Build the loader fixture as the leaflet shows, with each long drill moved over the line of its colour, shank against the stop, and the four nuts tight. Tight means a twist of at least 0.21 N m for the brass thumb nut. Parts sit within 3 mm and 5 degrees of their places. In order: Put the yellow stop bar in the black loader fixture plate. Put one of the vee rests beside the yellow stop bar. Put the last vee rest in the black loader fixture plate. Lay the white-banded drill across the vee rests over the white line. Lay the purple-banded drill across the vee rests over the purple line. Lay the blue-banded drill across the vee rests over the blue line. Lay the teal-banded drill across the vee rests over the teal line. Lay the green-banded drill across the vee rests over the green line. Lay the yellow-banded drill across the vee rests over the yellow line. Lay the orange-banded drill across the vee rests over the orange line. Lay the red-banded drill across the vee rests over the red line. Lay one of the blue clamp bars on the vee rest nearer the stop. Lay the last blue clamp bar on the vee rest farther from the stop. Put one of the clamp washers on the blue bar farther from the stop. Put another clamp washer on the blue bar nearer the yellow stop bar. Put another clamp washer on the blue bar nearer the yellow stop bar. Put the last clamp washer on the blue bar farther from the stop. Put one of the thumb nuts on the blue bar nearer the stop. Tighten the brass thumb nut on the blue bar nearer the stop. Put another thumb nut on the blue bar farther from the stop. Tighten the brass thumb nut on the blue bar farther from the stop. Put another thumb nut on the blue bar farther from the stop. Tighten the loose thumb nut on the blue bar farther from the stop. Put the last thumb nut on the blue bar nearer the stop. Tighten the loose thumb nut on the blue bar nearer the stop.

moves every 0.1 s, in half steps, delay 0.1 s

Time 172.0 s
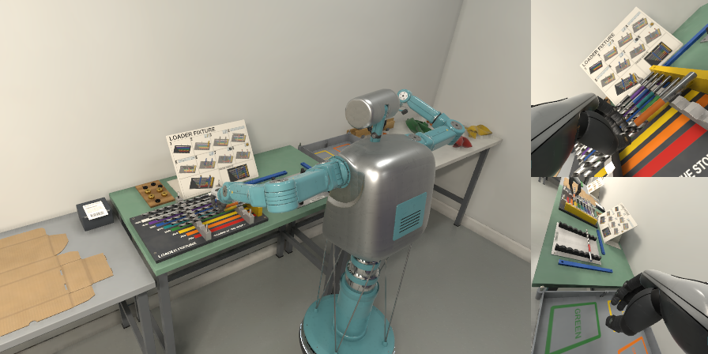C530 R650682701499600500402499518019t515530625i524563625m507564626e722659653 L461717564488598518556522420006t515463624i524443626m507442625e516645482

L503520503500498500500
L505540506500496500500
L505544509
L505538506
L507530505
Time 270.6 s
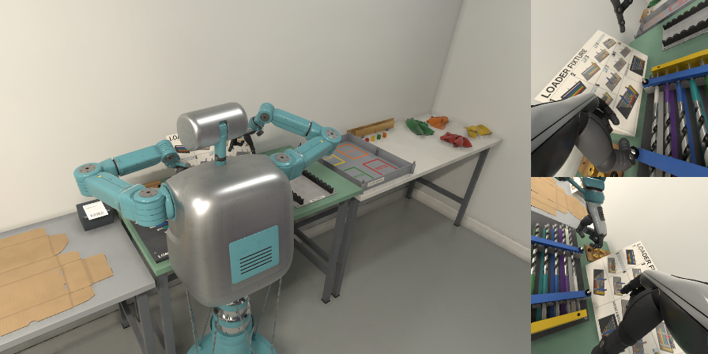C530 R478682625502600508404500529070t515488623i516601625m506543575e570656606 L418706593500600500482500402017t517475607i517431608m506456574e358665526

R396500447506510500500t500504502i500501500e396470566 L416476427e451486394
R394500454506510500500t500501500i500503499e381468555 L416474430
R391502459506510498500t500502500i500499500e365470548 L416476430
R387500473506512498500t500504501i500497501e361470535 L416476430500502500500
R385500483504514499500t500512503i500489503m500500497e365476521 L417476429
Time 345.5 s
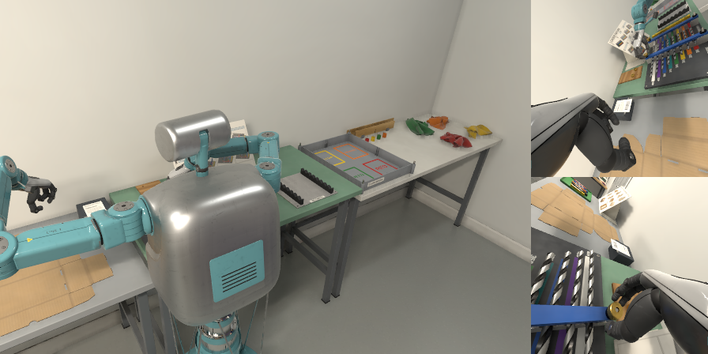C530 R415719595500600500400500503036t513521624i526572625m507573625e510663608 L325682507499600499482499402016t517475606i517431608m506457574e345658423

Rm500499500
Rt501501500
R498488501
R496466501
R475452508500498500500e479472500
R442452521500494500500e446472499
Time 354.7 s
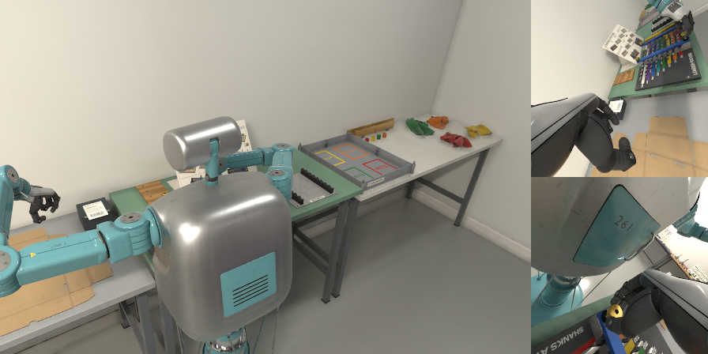C530 R453715540500600500457500410021t515528624i524562626m506564626e524669594 L334682494499600499482499402016t517475606i517431608m506457574e354658410

R500514500t500508498i498496498
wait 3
Rt500507499i500497500m500497499
Rt500502500i500499500m500499500
Rt500499500i500501500m500501500
Rt500499500m500501500
Rt500498500i500502500m500502500
Rt500498500i500502500m500503500
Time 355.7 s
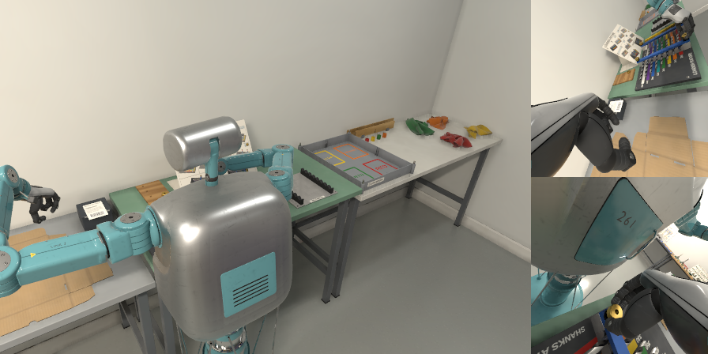C530 R453717540500600500457500410024t515526624i524564625m506565625e524671594 L334682494499600499482499402016t517475606i517431608m506457574e354658410

Rt500497500i500503500m500503500
Rt500499500
Ri500503500m500502500
hold
R502500499t500501500
R509502489i500501500
R519504486
R530504504500498500500
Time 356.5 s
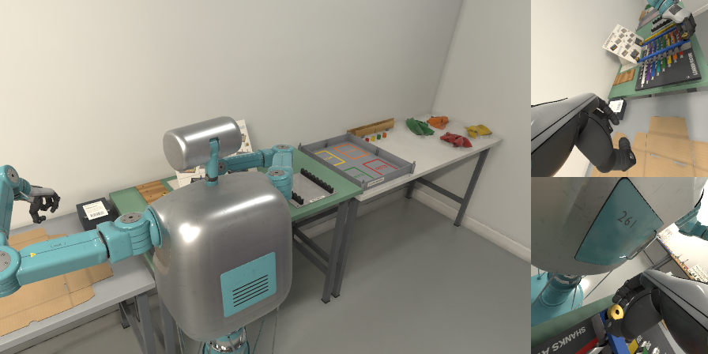C530 R453717539500600500457500410030t515524624i524569625m506569625e524671594 L334682494499600499482499402016t517475606i517431608m506457574e354658410

R526502527500496500500
R484500540500494500500
R438500538500494500500m500496499
R429502503501496502500m499490498e424498507
R454502465501498502500m500492498
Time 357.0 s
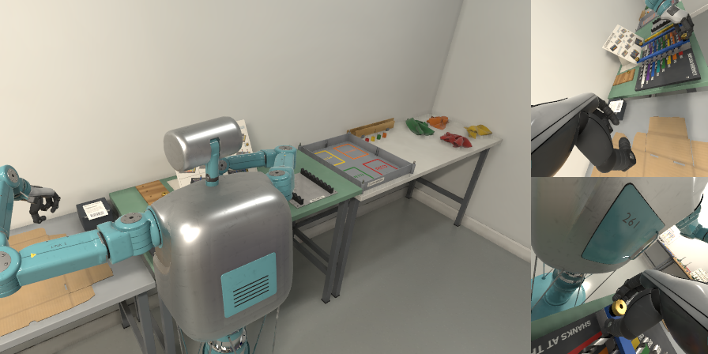C530 R453718543500600499462499408036t515524624i525575626m507575627e524672594 L334682493499600499482499402016t517475606i517431608m506457574e354658410

R518500445500496500500i499496500m500498500
R564498458501496502500i500499500m500501500
R571500502500494500500
R544500539499494498500t511509500
R480500554499496498500t504505500
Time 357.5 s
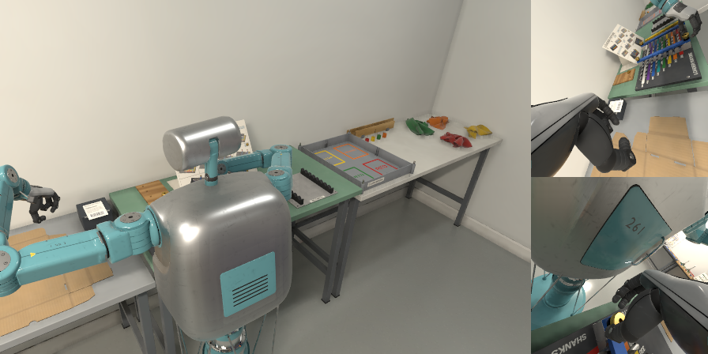C530 R456718537499600500465500406033t512520625i524569625m506569625e525671594 L334682494499600499481499402016t517475606i517431608m506457574e354658410

R432502540499496498500t501501500
R426504500503496500500t499500500m499492499e424498507
R457502463503496500500e437494504
R522500446501496502500m500498500e493496501
R568500462501496502500e547498499
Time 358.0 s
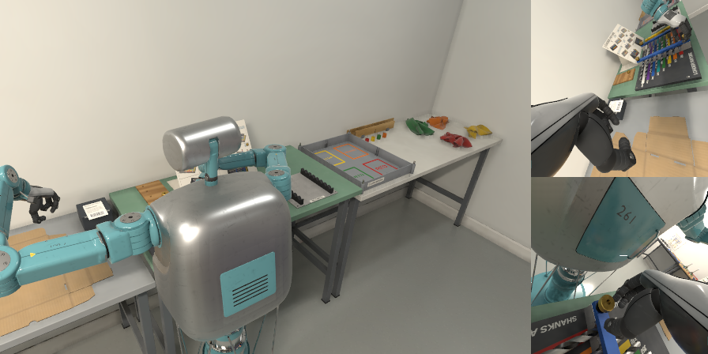C530 R447718540500600500469500405030t515525624i524570625m507569625e515671595 L334682494500600499482499402016t517475606i517431608m506457574e354658410

R570500508499494498500m500501500
R542500543t511509500
R478500554500496500500
R429502535500494500500t501501500
R427502495m498492498
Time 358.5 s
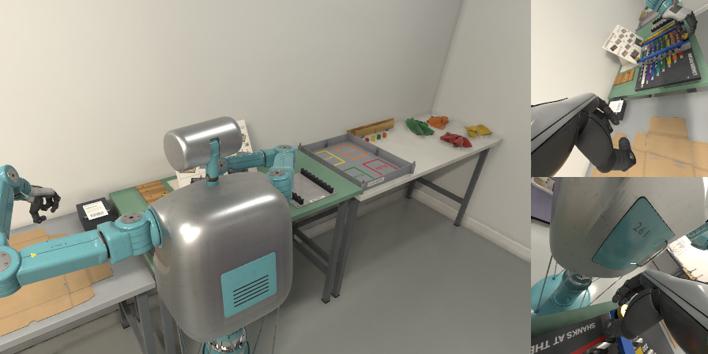C530 R457718542500600499474499403033t516524624i524569625m508576627e525671594 L334682493499600499482499402016t517475606i517431608m506457574e354658410

R461502457503498500500m499492498
R526502448500496500500m500498500e497494500
R570500468501494502500
R570500514500494500500m500501500
R538500547499494498500t510510500
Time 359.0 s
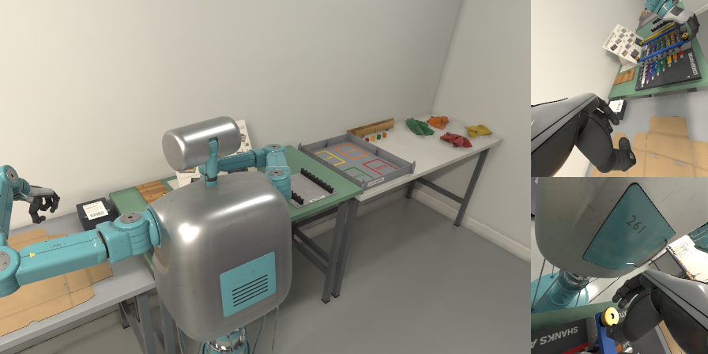C530 R453718537499600501478501402038t507516625i524569625m507569625e518671595 L334682494500600499482499402016t517475606i517431608m506457574e354657410

R472500550499496498500t503505499
R427502529499496498500t500501500
R427502489501496502500m499492499
R465502456501496502500m499493499
R531502450501496502500i499496499m500498500e503496500
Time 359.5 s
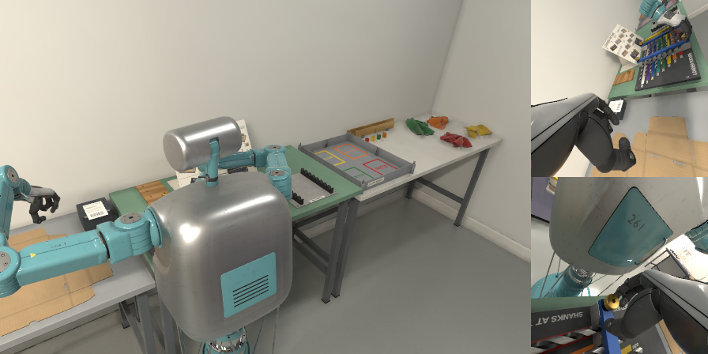C530 R448718542500600500483500401032t515524625i525573626m507570625e514672594 L334682494499600499482499402016t517475606i517431608m506457574e354657410

R573500474501496502500i500499500e555492503
R568500518499496498500m500501500e568494499
R533500548497494497500t511510499e547496499
R468500549500494500500t504505499
R426502524t501501500
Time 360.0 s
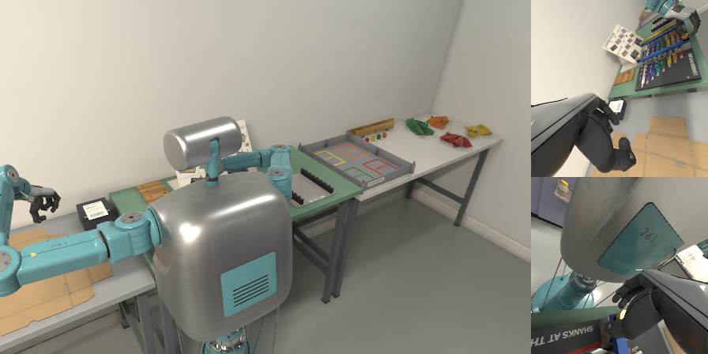C530 R458718541499600500488500401031t515523625i524569625m506569625e522671595 L334682494499600499482499402016t517475606i517431608m506457574e354658410

R429502485503496500500m499493499
R468502454501496502500i498494499m499493498
R533500453500496500500m500498500
R575498480500496500500
R568500523500496500500m500501501e569490501
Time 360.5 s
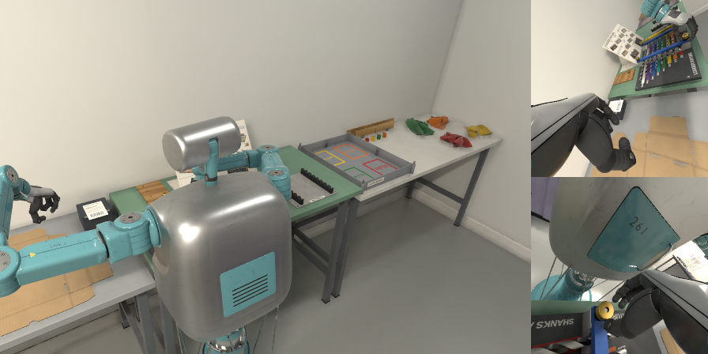C530 R449719537499600500492500400032t511522625i524569625m506568625e511672594 L334682494500600499482499402016t517475606i517431608m506457574e354658410

R530500550499494498500t509509499m500501500
R464500547500494500500
R422502517t500501500
R431502478501496502500m499492498
R474502451501496502500m499493498
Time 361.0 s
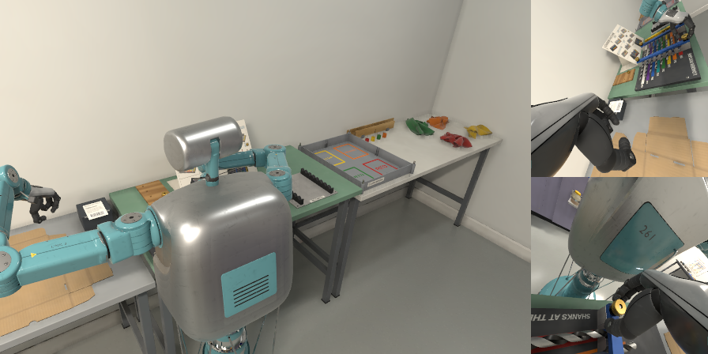C530 R451719543500600499498499400035t516525624i526575626m507575626e513672595 L334682493499600499482499402016t517475606i517431608m506457574e354658410

R537500454500496500500m500498500
R576500484500496500500e559492504
R565502529499496498500m500501501
R533500553499496498500t511510500
R505500546t504505499
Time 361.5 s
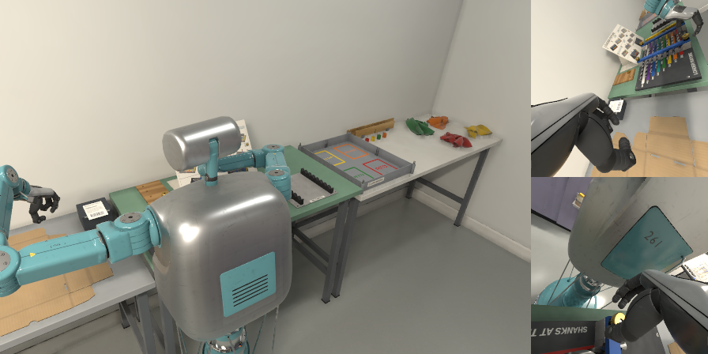C530 R457719539500600500502500400034t512520625i524569625m506569625e517671595 L334682494500600499482499402016t517475606i517431608m506457574e354658410

R499500520t501501500
Rm500496499
Rt499499500m500494498
Rm499493498
R474502501502498499500
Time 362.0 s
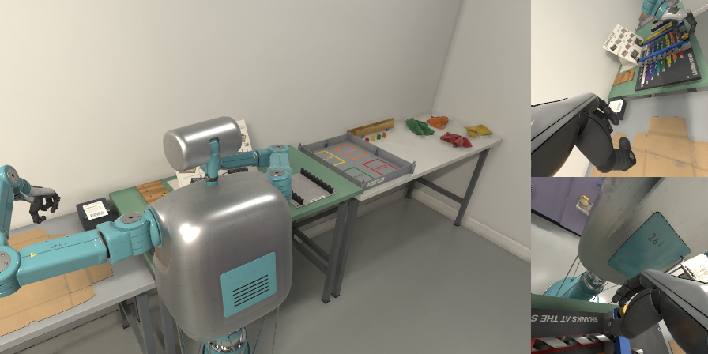C530 R458719544500600499503499400032t516524625i524569625m507573626e520671595 L334682494499600499482499402016t517475606i517431608m506457574e354658410

R433502499m499492498
R420500484501498502500m498491497
R449502457503496503500m498486496
R508502451501496502500i498493499m500496499e483496499
R566500472500496500500i499498500m500503501
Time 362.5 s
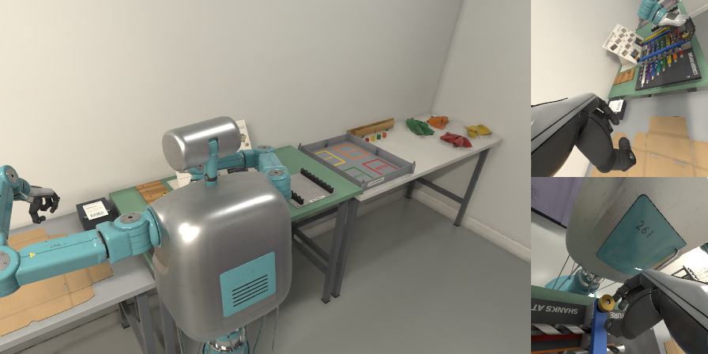C530 R447719538500600500507500400028t515524624i524570625m506565623e506672594 L334682494500600499482499402016t517475606i517431608m506457574e354658410

R573498514498496501500
R545500549499494498500t509507500
R488500550500496500500t506508500
R433502524500496500500t502502500
R423502487500496500500t499500500m500497500e418498494
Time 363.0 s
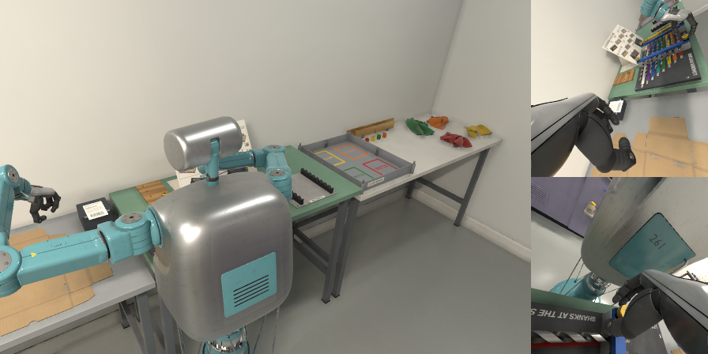C530 R456719543500600499511499401033t516525624i523569625m507576626e515672595 L334682494499600499482499402016t517475606i517431608m506457574e354658410

R455502454501496502500t499499500m499490499
R512502450501496502500i499493499m500497500
R568500475501496502500
R572500519500496500500i501500500m500501500
R541500554499494498500t509507500i500501500
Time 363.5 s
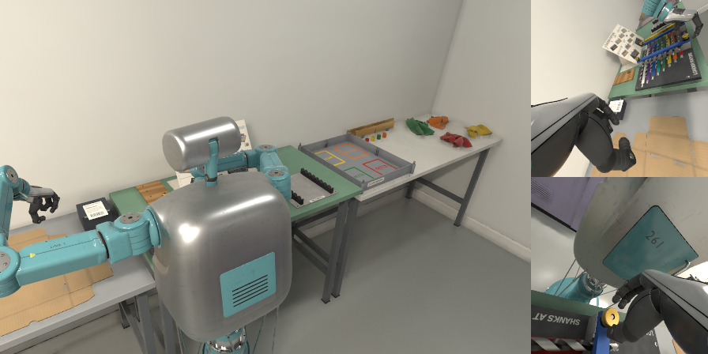C530 R454719537499600501515501401038t506515625i524569625m506568625e507672594 L334682494500600499482499402016t517475606i517431608m506457574e354658410

R484500551499494498500t507509499
R430500520500494497500t502503500e435494495
R424502479e416494491
R458502449503498503500t499499500m499490497
R515502450501496502500i498492499m500496499
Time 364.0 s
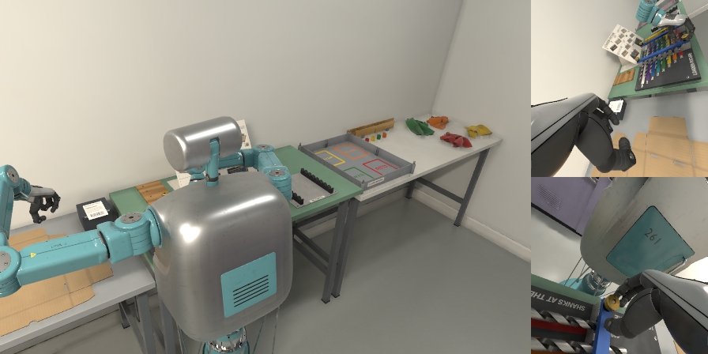C530 R448719541500600500520500402032t516525625i525573626m506571626e504671594 L334682494499600499482499402016t517475606i517431608m506457574e354657410

R569500482500494500500i500497500m500499500
R569500525500496500500i500499500
R538500557499496498500t511504501
R485500550499496498500t515509500
R431500515500494500500t504503500e437494494
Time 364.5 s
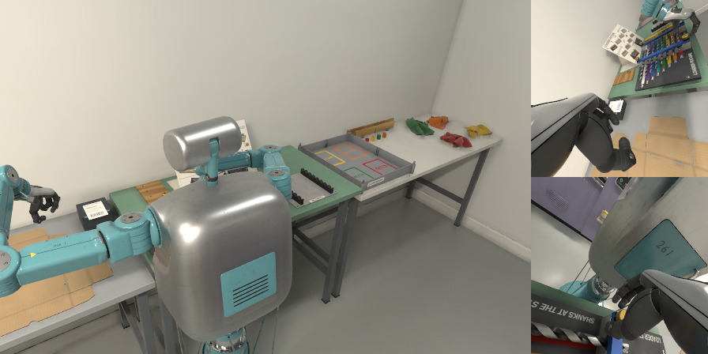C530 R457719543499600500525500403031t514523625i524569626m506570625e512672594 L334682494499600499481499402016t517475606i517431608m506457574e354658410

R425500475t500501500e419494488
R461500446501498502500m498490497e444498490
R518500453500496500500i498493499m500496499
R569500488501494502500m500499500
R560500517m500501501
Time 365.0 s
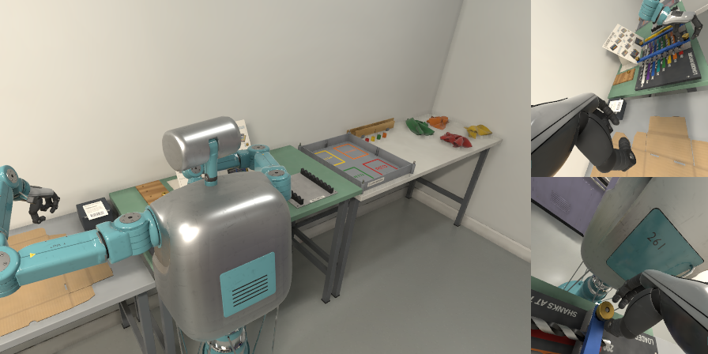C530 R451719536499600500530500404032t512522625i524569626m506568625e500672593 L334682494500600499482499402016t517475606i517431608m506457574e354658410

R512502524t510505500m500501500
R478500517t513510500
R475500508499500498500t507507499
Rt501502500
Rt498499500
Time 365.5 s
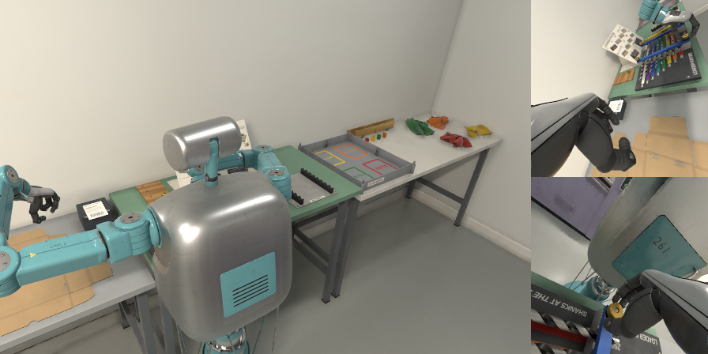C530 R452719540500600500531500405028t518526624i524569625m506569625e504672594 L334682494500600499482499402016t517475606i517431608m506457574e354658410

R501500502
Rt498504500i500495500m500496500
hold
Rt500505500i500495500m500495500
Rt500499500i500499500m500495500
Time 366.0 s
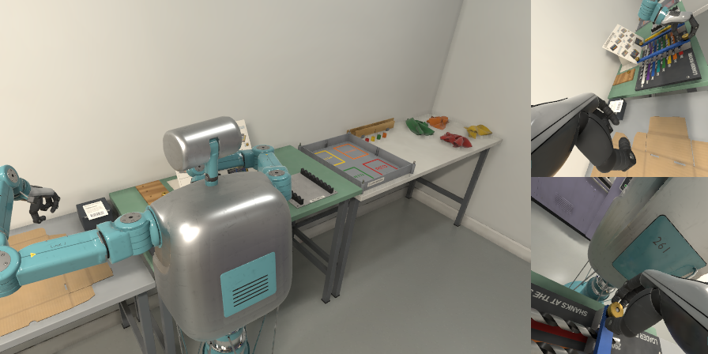C530 R452719540500600500531500405023t515527625i524566626m506566625e504672594 L334682494499600499482499402016t517475606i517431608m506457574e354658410

R500500500500506500500t501507498i499495499m500497499
R500500500500518500500t502524492i498488496m499491496
R500500500500526500500t504537484i497481493m499485492
R500500500500530500500t504530488i498485494m499487494e528492505
R499500498500530500500t506533486i497483494m500485493
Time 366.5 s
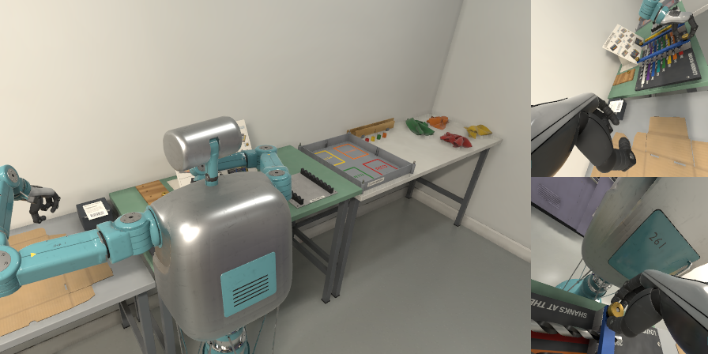C530 R453720540500600500518500402019t513530624i524563625m506564625e507672594 L334682494499600499482499402016t517475606i517431608m506457574e354658410

R499498498500530500500t507536483i497482493m500484492
R499498498500530500500t509540480i496480492m499482491
R499498498500530500500
R499498498498530501500t512539480m498481491
R496498498498530501500
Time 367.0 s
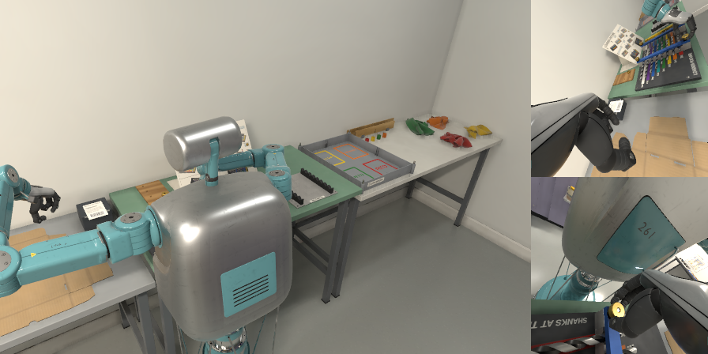C530 R453720540500600500492500400017t509531623i525562625m505564624e514671595 L334682494499600499482499402016t517475606i517431608m506457574e354658410

R496498498500532500500
R496498498501532502500
R496498498501532502500t514539480i496480492
R496498498498532501500
R496498498498524501500
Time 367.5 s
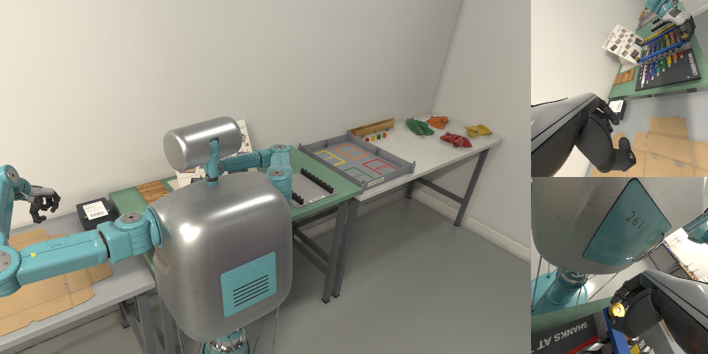C530 R453720540500600500465500406017t509531623i525562625m504564624e521671595 L334682494499600499482499402016t517475606i517431608m506457574e354658410

Rt516539480
R494498500501506502500
Rt518539480
hold
Ri495480491
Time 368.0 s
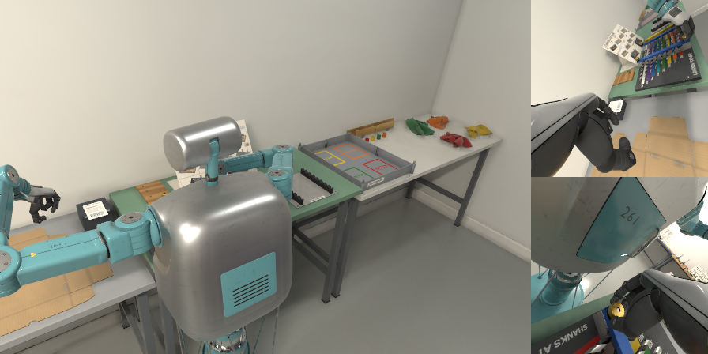C530 R453720540500600500458500409016t509531623i526562625m504564624e524671594 L334682494499600499482499402016t517475606i517431608m506457574e354658410

hold
R500500500500500500500t518540479i494479491
hold
hold
hold
hold
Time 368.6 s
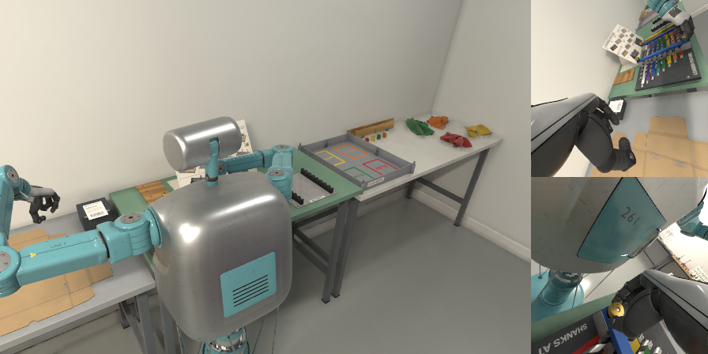C530 R453720540500600500459500409018t510531623i522564625m504563624e524671594 L334682494499600499482499402016t517475606i517431608m506457574e354658410

Rt517539480i499478491m502484492
R499500498t509520494i500489497m501492497
R499498498t499500500i499500500m499500500
Rt499499500i497501500m498501500
Rt500499500i498502500m499502500
R498500501500502500500t501499500i499502500m500502500
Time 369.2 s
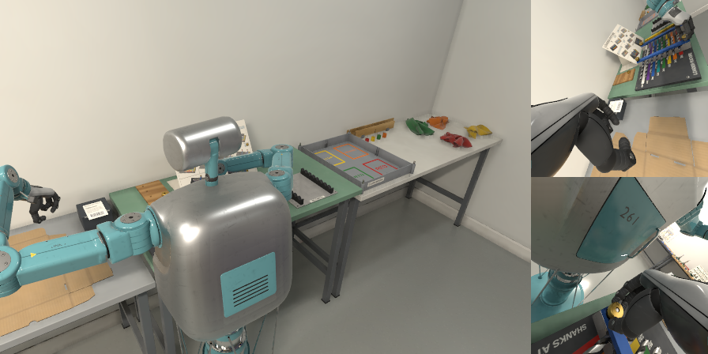C530 R453719540500600500459500409021t509528624i522565626m504564625e524671594 L334682494499600499482499402016t517475606i517431608m506457574e354658410

Rt501498500i499503500m500503500
R500500500t503491499i500509499m501508500
Rt504492500i502508499m502507500
Rt504495501i502504500m502504501
Rt503500501i502499501
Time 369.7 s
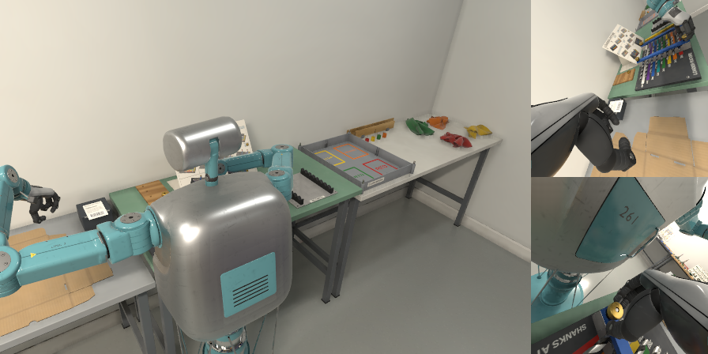C530 R452719540500600500458500409036t512521624i522573625m504571625e524671594 L334682494499600499482499402016t517475606i517431608m506457574e354658410

Ri501498500m501500500
Rm501500500
R498486501500502500500
R497466505
R483456523500512500500
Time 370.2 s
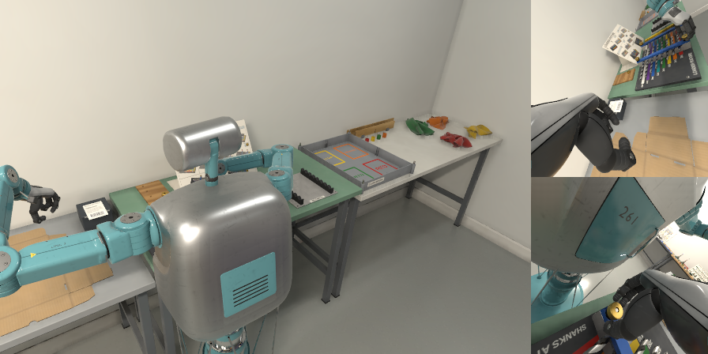C530 R452718540500600500457500410036t515521625i524573625m506572625e524670594 L334682494499600499482499402016t517475606i517431608m506457574e354658410

R462460548500524500500
R447470567500534500500
R441480572500538500500e489482502
R441488572500538500500
R441494572500538500500i500499500
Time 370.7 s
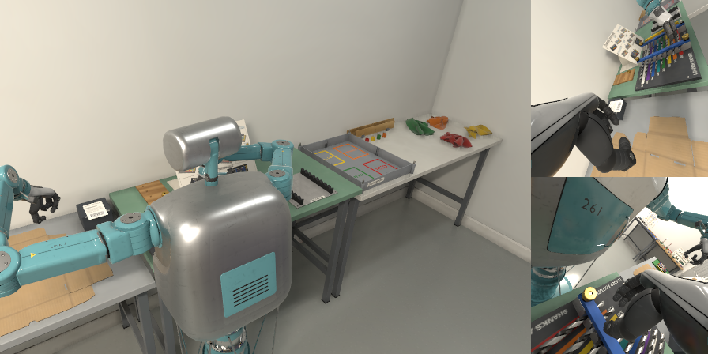C530 R442710553500600500439500421036t515521625i524573625m506572625e523666595 L334682494499600499482499402016t517475606i517431608m506457574e354658410

R442498574501538502500
R442500574501538502500
R441500572501536502500e472490501
R441500572503536500500t500501500
R442500574503538500500
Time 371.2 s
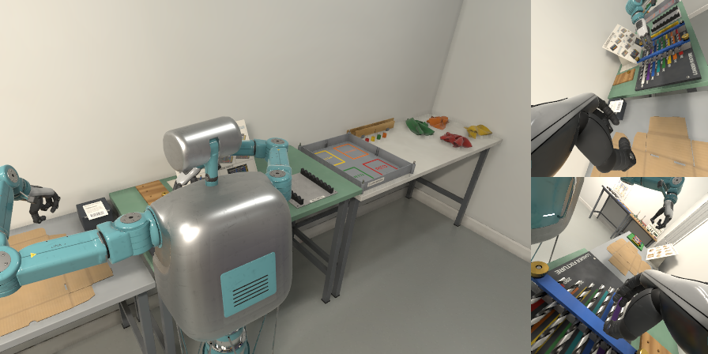C530 R427709572500600499416500446036t515521625i524572625m506572625e517664595 L334682494499600499482499402016t517475606i517431608m506457574e354658410

R444502572500538500500
R441500572501538502500
R441500572501538502500m500499500
R441506572501538502500e452492494
R442514574501538502500e448494492
